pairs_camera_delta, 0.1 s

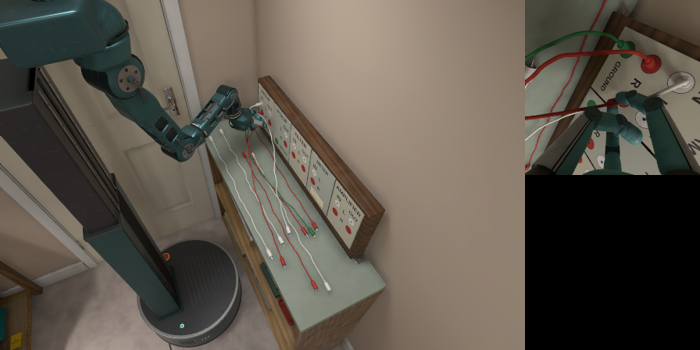R -3 -211 1322, 71 11 70, 54 -73 -42, 21, tips 0 29 105, 12 7 152, -11 6 151. Base. Camera 1864, -2 -64 -77

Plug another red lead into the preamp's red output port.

position x=+6 y=-2 z=+2 rotation rx=+0.1 ry=+0.0 rz=+0.0 grip=-15 thumb thumb_x=+0 thumb_y=+0 thumb_z=+0 index index_x=-17 index_y=-10 index_z=-10 middle middle_x=+16 middle_y=-10 middle_z=-11 | base forward=+0 left=+0 turn_left=+0.0
